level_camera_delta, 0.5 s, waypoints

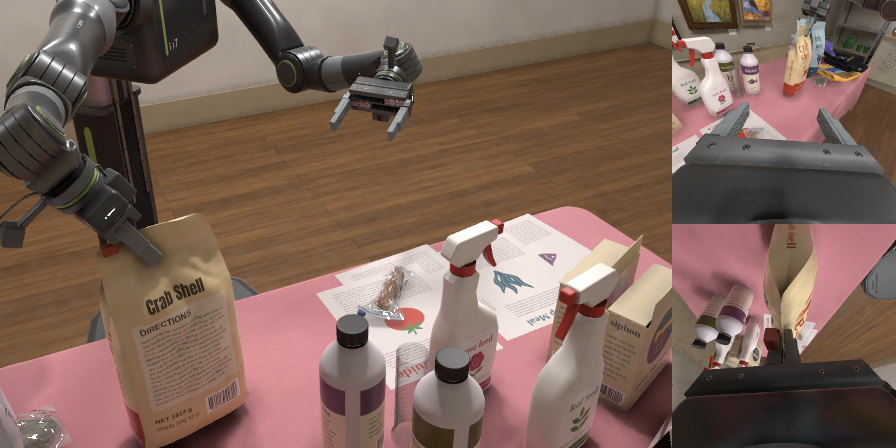R -245 514 771, 46 86 23, -63 13 76, 2. L 41 541 1209, -39 25 -88, -91 0 40, 99. Camera 1562, -1 52 85, 100 1 0

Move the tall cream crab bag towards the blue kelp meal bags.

R490490495499502498498 L500500501500500500500
